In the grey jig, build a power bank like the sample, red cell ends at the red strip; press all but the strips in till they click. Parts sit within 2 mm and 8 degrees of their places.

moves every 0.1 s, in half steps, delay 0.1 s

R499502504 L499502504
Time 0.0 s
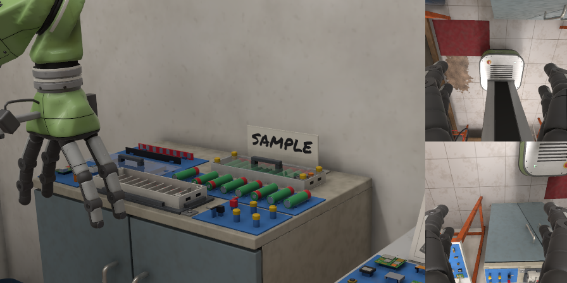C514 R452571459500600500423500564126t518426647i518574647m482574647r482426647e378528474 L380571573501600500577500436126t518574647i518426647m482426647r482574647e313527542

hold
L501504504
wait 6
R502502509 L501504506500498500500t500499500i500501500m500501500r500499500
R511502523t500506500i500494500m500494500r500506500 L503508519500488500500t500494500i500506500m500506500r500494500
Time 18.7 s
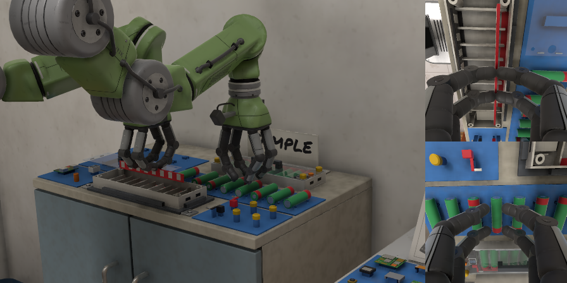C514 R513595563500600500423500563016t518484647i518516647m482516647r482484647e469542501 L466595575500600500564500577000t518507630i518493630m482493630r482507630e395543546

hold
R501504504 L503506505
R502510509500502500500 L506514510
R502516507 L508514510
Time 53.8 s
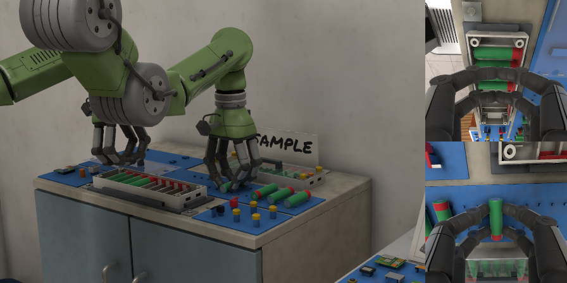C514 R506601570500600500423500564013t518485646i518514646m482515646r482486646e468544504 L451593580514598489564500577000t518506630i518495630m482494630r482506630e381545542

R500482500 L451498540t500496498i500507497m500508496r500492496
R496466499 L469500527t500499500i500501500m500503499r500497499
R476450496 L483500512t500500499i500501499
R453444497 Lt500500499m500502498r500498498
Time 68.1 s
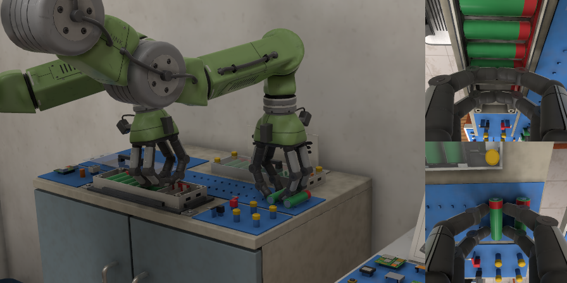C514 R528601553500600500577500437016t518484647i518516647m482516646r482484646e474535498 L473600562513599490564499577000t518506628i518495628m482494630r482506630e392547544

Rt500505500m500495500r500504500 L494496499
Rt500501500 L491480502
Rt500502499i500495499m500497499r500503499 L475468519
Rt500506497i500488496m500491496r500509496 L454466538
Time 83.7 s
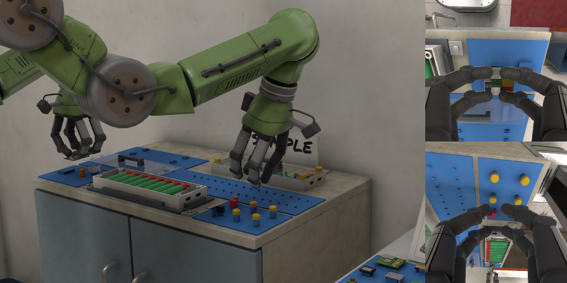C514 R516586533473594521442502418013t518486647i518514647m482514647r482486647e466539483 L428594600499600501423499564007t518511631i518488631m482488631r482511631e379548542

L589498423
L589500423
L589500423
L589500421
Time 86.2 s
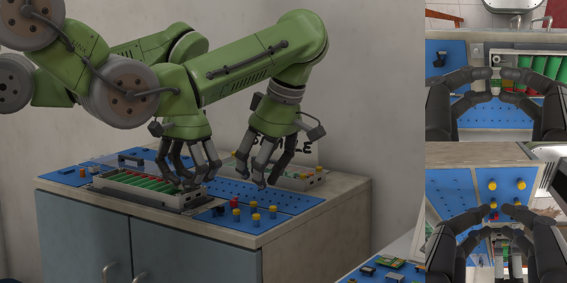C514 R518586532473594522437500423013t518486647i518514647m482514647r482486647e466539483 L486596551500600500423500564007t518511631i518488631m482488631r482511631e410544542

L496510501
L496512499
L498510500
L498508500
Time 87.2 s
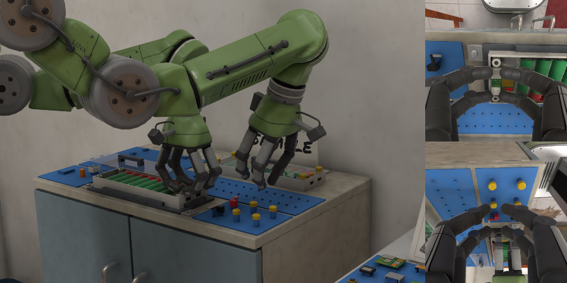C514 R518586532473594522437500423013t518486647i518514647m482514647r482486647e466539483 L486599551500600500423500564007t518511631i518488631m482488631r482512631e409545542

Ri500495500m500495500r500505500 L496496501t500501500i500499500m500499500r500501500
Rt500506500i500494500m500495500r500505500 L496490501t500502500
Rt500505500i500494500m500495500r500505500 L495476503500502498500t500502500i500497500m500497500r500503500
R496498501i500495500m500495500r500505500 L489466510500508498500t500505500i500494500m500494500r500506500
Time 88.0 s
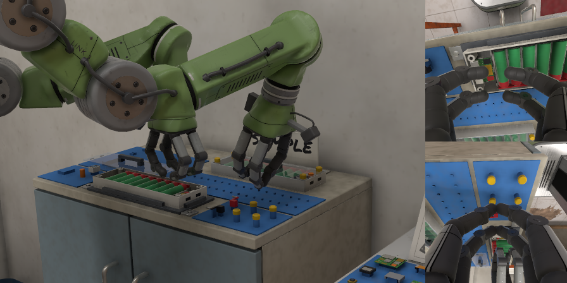C514 R514587534473594522437500423000t518495647i518507647m482506647r482494647e464540483 L478594559503600500441502581019t518518631i518482631m482482631r482518631e401546544

R405506561r500506498 L408500591502580490500
R402508563 L412500590502580492500
R407508560 L412502590502580492500r500500499
R415508553t500504498i500494497r500505497 L412502590502580492500
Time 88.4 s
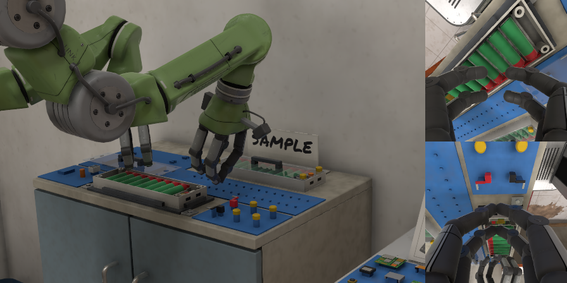C514 R494588547474594521437500423000t518495647i518507647m482506647r482494647e457544481 L458594579510599496498504600020t518518631i518482631m482481631r482518631e387548544

R439510539 L417500587504576493500
R463512524m500495498 L423502578504568493500
R483508510i500494498r500505498 L443506556503550495500
Rt500503498 L465510533503532497500
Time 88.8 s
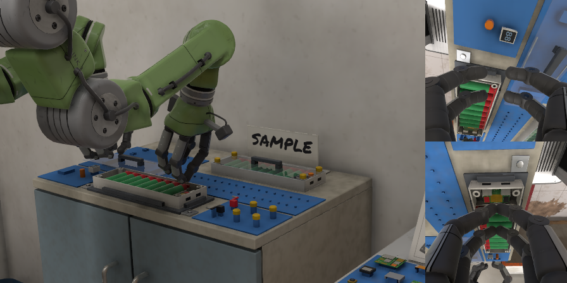C514 R480591556474594522437500423000t518495647i518507647m482506647r482493646e455546480 L441594597514599490552501585021t518518631i518482631m482481631r482518630e382546546

L484508515
hold
Ri500495498
hold
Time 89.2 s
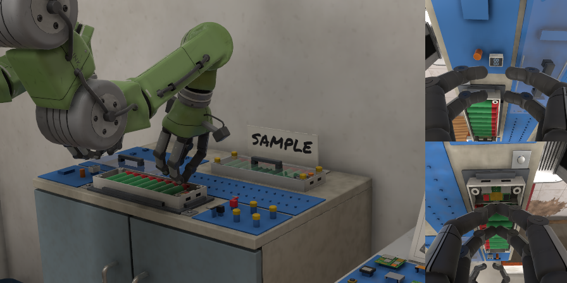C514 R480591557473594522437500423000t518494646i518507647m482506647r482493646e454546480 L436596602514598489564500577021t518518631i518482631m482481631r482518630e382546547

R498502500m500496498r500505498
R499510498 L498508500
R499520496 L499518498
R500524498t500503498m500496498 L500520498
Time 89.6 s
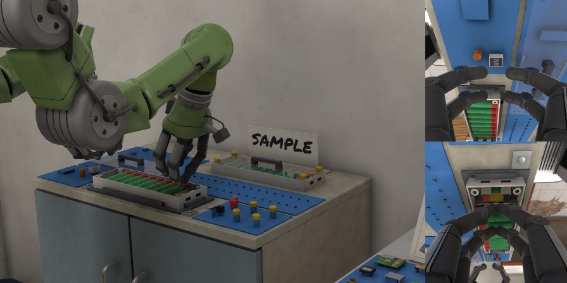C514 R480592556473594522437500423000t518494646i518507647m482506647r482493646e454546479 L436596602514598489563500577021t518518631i518482631m482481631r482518630e382546547

R500520498i500496498 L500518500500500500500
R499516498 L499514498
R499512498 L499508498
R499514498t500505498i500493497m500494497r500507497 L499504498
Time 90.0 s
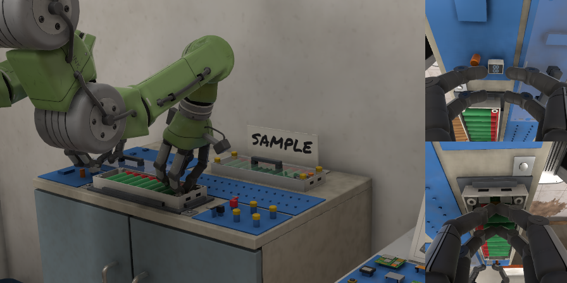C514 R480597556473594522437500423000t518494646i518507646m482506646r482493646e454547479 L436600602514598489564500577021t518518631i518482631m482481631r482518630e382547547

R499518498t500508496i500488495m500489494r500512494
R499520496t500510496i500486494m500487493r500514493
R499520496m500487494
Rr500513494
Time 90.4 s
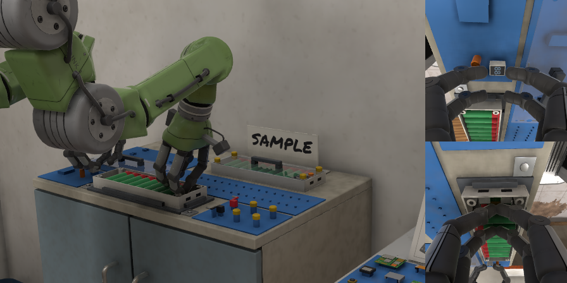C514 R480597556474594523436501423000t518495645i518506645m482505646r482494646e454547479 L436601602514598489563500577021t518518631i518482631m482481631r482518630e382547547

Ri500486495
hold
R499520496500500502500
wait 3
L504500501
hold
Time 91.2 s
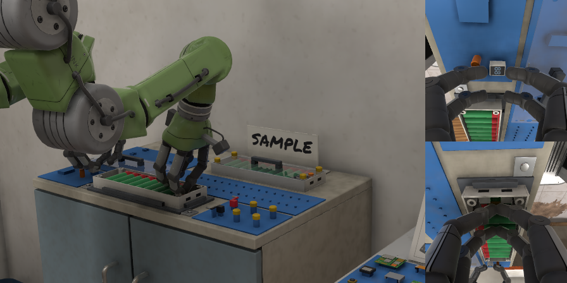C514 R480597556475594522436501423000t518495645i518507645m482505646r482494646e454547479 L436601602514598489563500577021t518518631i518482631m482481631r482518630e382547547

L504500501
hold
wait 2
R499498496t500508497i500488495m500489495r500512495 Lt500495500i500505500m500506500r500495500
R504476493498500501500t500499500i500497499m500499498r500502498
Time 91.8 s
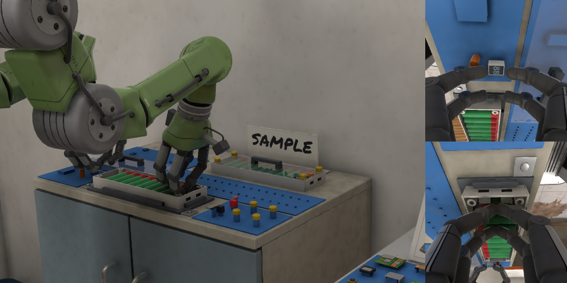C514 R480597556475594522436501423000t518495645i518507645m482505646r482494646e454547479 L436601602514598489563500577021t518518631i518482631m482481631r482518630e382547547

R535456484497500497500t500490500i500508500m500509500r500491500 Li500505500r500495500
R567448471492500490500t500487501i500512501m500513501r500488501 Lt500501499i500500499m500505499r500495500
R591462458487500485500r500489501 Lt500500499i500504498m500503498r500498499
R605476451485500484500m500507501 Lt500498498i500506497m500505497r500496498
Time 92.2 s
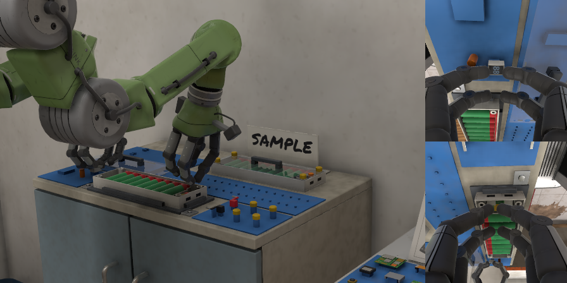C514 R488590553478596519436500423008t518487646i518511646m482511646r482488646e456545481 L437601602514598489563500577014t518515631i518485631m482487631r482513630e382547547

R611482451484500482500i500503500 Lt500496498i500507497m500505497r500496497
R613482451484500482500 L500496498t500495498i500508497m500505498r500495498
R606484454484500482500 L500478498t500493497i500509496m500504498r500496498
R597486456486500482500 L504460493i500510495m500504498r500496498
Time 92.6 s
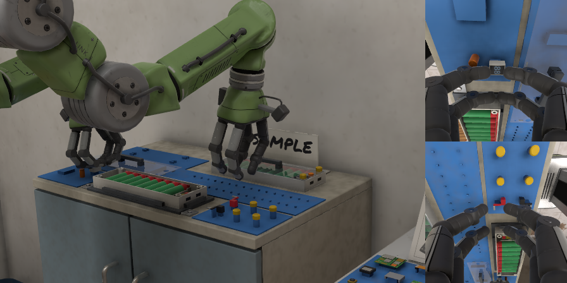C514 R512585543489599509436500423021t518482647i518518647m482518647r482482647e463540486 L436601602514598489563500577014t518516631i518486631m482493628r482508628e382547547

R575488465489500487500 L529464466t500491496i500511495m500505498r500496498
R547490476492500490500 L559478434t500491495i500512494r500495498
R524494487 L578490416i500513494m500505498r500495498
L586496410t500490494i500515492m500506497r500494497
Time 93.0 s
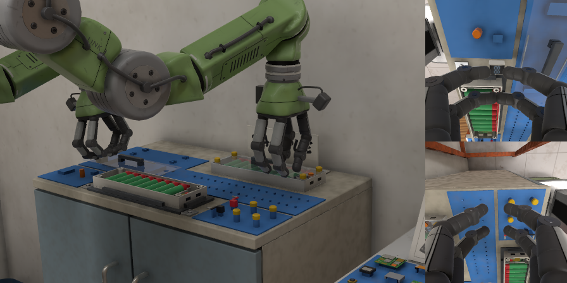C514 R528583535499600501436500423021t518482647i518518647m482518647r482482647e469537489 L443594595513599490563500577014t518515632i518485631m482494627r482507628e383546546

R500498498 L590500409
L589500406t500489493i500516491m500507496r500492496
L589498406t500490493r500493496
L589498406t500490494i500515492m500506497
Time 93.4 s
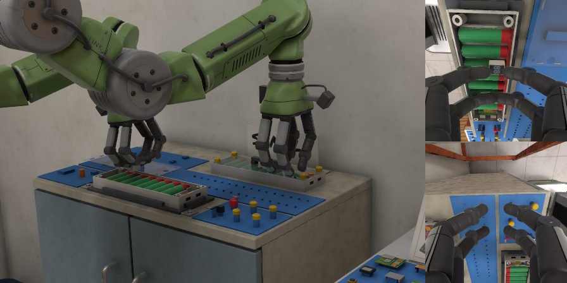C514 R530583535500600500436500423021t518482647i518518647m482518647r482482647e470537489 L463594575513599490564500577013t518515632i518485631m482495628r482507628e388546545

L584500411i500514492r500494497
L578500418t500491494m500505497r500495497
L556504440i500513493
L534508463
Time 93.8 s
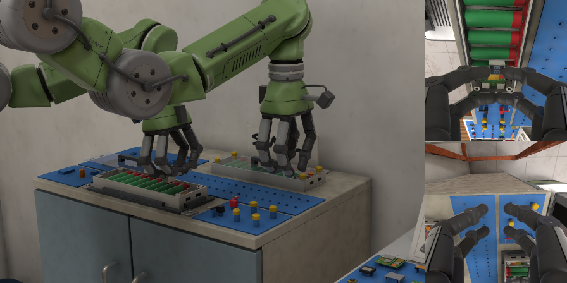C514 R530583535500600500436500423021t518482647i518518647m482518647r482482647e470537489 L482594556513599490564500577013t518515632i518485631m482494628r482507628e400545544

L514506483
Lt500492495m500504498
Lt500493495i500511494m500503498r500497498
L498498501t500495497i500508496m500500501r500500499
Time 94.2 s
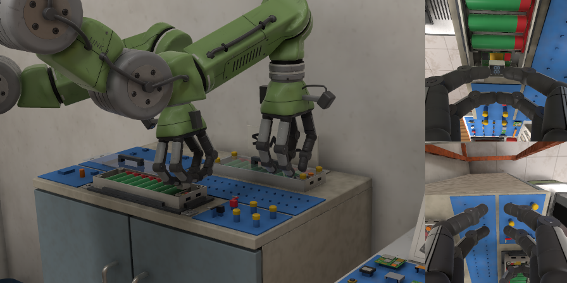C514 R530583535500600500436500423021t518482647i518518647m482518647r482482647e470537489 L487595551513599489563500577013t518515632i518485632m482494628r482507628e403545543

Li500507497m500499501r500501501
hold
L496498499m500500499
L494498501i500508496r500499499
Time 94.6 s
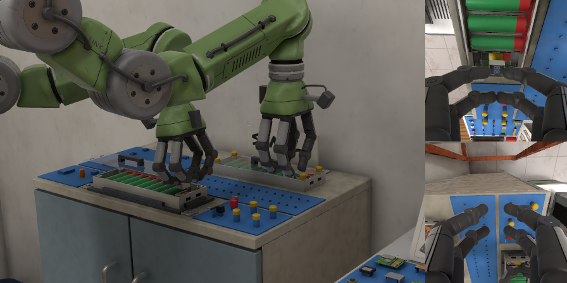C514 R530583535500600500436500423021t518482647i518518647m482518647r482482647e470537489 L487595551514598489563500577013t518515631i518485632m482493629r482508629e403545543

L496498501500502500500
hold
Lm500501500
Li500509496
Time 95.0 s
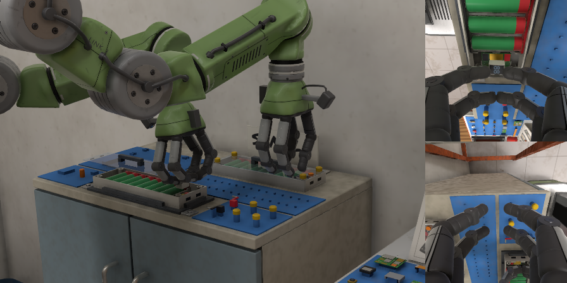C514 R530583535500600500436500423021t518482647i518518647m482518647r482482647e470537489 L486595551513598489564500577013t518515631i518485632m482493628r482508628e403545543

L496502499500498500500
L496508499i500509495r500498499
L496514499500498500500
L498514500
L498510500
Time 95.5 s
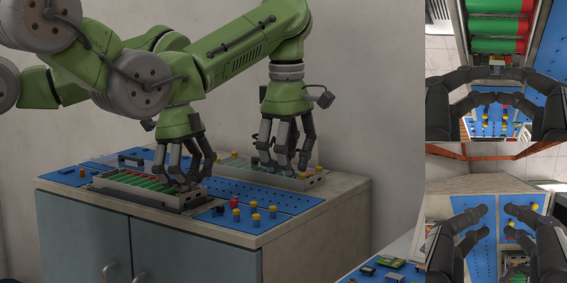C514 R530583535500600501436500423021t518482647i518518647m482518647r482482647e470537489 L486597551513599489563500578013t518515631i518485632m482493628r482507628e403545543

L498506500
L498506501
L498508500
L496510499
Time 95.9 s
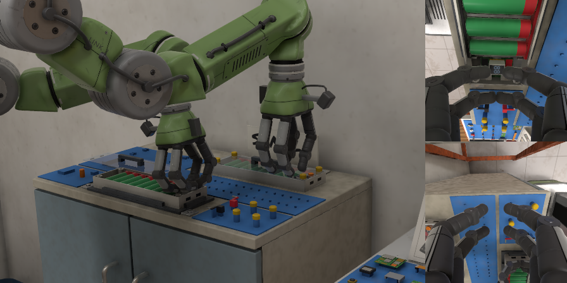C514 R530583535500600500436500423021t518482647i518518647m482518647r482482647e470537489 L486599551513599489563500578014t518515631i518485632m482493628r482507628e403545543

L496514499t500494497i500510496m500503499r500498499
L494516499t500492496i500512495m500505498r500496498
L494518499t500491496i500514494m500506497r500494497
L494520499t500490495i500515493m500507496r500493496
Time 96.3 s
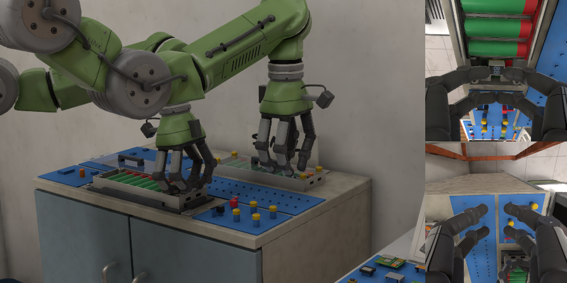C514 R530583535500600501436500423021t518482647i518518647m482518647r482482647e470537489 L486599551514599490563499578014t518515630i518485630m482494628r482507628e403545543

Lt500489495i500517492m500508495r500492495
Lr500491495
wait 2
L494510499t500494497i500509496m500504497r500495497
L496502499t500501500i500501500m500501500r500499500
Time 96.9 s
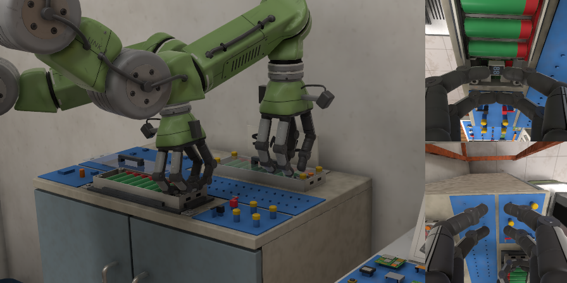C514 R530583535500600501436500423021t518482647i518518647m482518647r482482647e470537489 L486600551513599490563500578014t518515630i518485630m482495628r482507628e403545543

L496498499i500499500m500499500r500501500
L496490499t500502500i500498500m500498500r500502500
L494474501t500502500
L486462507t500499500i500499500m500493501r500505501
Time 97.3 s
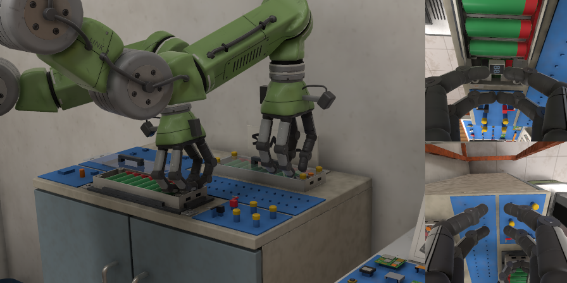C514 R530583535500600500436500423021t518482647i518518647m482518647r482482647e470537489 L486598551513599489563500578016t518516630i518484630m482493628r482508628e403546543

L454474530t500499500i500501500r500506501
L421490553i500502500m500494502r500505502
L404498565r500503501
L397500569m500498501
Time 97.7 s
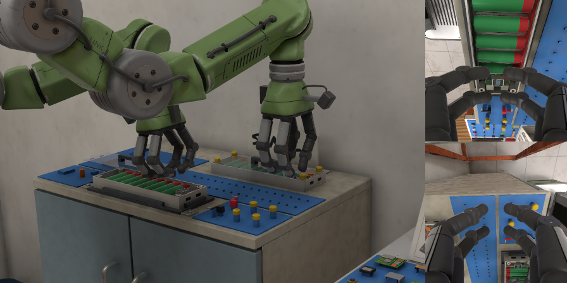C514 R530583535500600501436500423021t518482647i518518647m482518647r482482647e470537489 L475594559514598489563500578015t518516630i518484630m482487630r482514630e395546544

L394502571t500499500
L396502571
L397502569501502502500
L397502567
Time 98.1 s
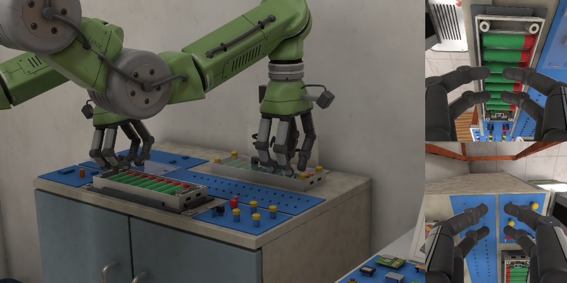C514 R530583535500600501436500423021t518482647i518518647m482518647r482482647e470537489 L452594575514598489563500578014t518515630i518485630m482485630r482514630e381547541

L401500566
L409502560
L434510543
L461514525
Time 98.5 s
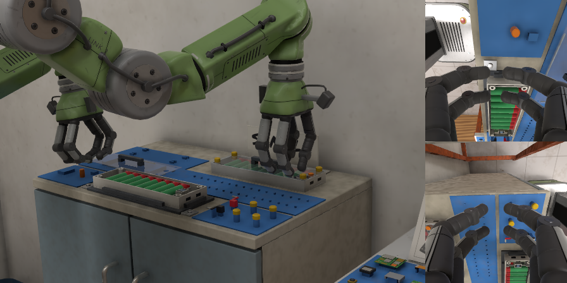C514 R530583535500600501436500423021t518482647i518518647m482518647r482482647e470537489 L432594588514598489563500577014t518515630i518485630m482485630r482514630e374546537

L483510512
L493504502500502500500
hold
hold
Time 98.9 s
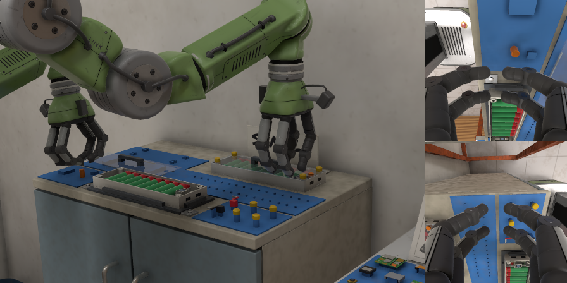C514 R530583535500600500436500423021t518482647i518518647m482518647r482482647e470537489 L428596590514598489564500577014t518515630i518485630m482485630r482514630e374546537

L503498513
L505500528
L506504532
L505508528
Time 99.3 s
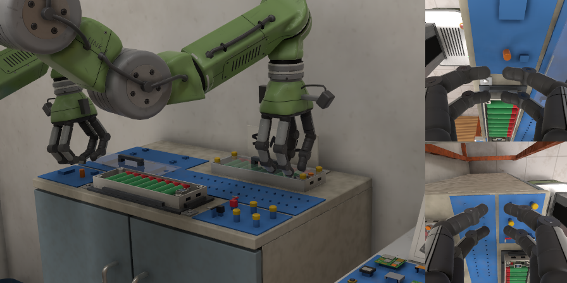C514 R530583535500600501436500423021t518482647i518518647m482518647r482482647e470537489 L429596594514598488564500577014t518515630i518485630m482485630r482514630e376546539

L502512517
L499516504
L498518500
L499516498
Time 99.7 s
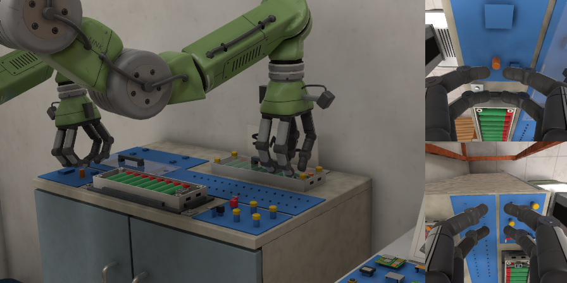C514 R530583535500600500436500423021t518482647i518518647m482518647r482482647e470537489 L430599598514598488564500577014t518515630i518485630m482485630r482514630e378547542

L499510498
hold
hold
hold
Lt500497500i500502500m500502500r500498500
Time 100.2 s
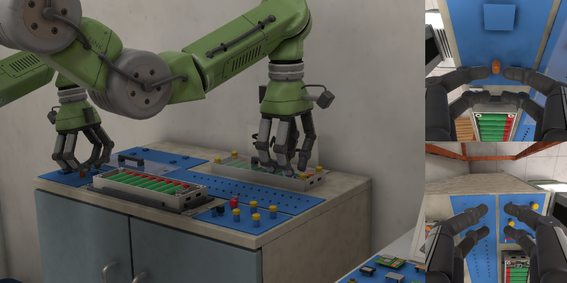C514 R530583535500600500436500423021t518482647i518518647m482518647r482482647e470537489 L430601598514598489564500577014t518515630i518485630m482485630r482514630e378547542

Lt500495500i500505500m500505500r500496500
hold
Lt500496500i500505500m500505500r500496500
Lt500497500i500505500m500505500r500496500
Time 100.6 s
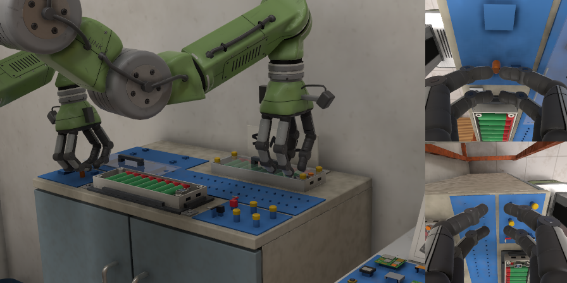C514 R530583535500600500436500423021t518482647i518518647m482518647r482482647e470537489 L430601598514598489564500577005t518510630i518489631m482489630r482511630e378547542

Lt500502500i500500499m500505500r500496500
Li500500499m500505500r500496500
Lt500500499i500502499m500501500r500500501
Lt500495498i500507497m500505497r500495497
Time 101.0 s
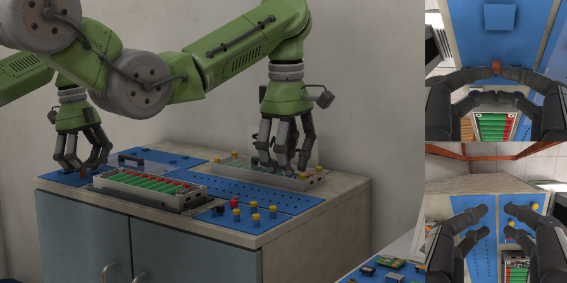C514 R530583535500600500436500423021t518482647i518518647m482518647r482482647e470537489 L430601598514598489564500577006t518512631i518489630m482494631r482508631e378547542

Lt500491496i500512494m500510493r500490493
L498496500t500499499i500501499m500501499r500499499
L498480500t500496497i500507496m500506497r500494497
L503462495t500493495i500512492m500511493r500489494
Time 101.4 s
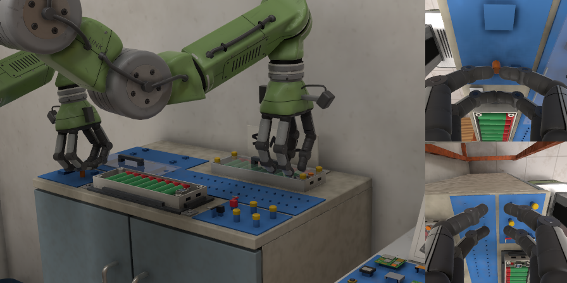C514 R530583535500600500436500423021t518482647i518518647m482518647r482482647e470537489 L430600598514598489564500577005t518511631i518490631m482495630r482507630e378547542

L525458475t500490494i500515490m500514491r500486491
L552464455
L573478438r500486492
L586492426
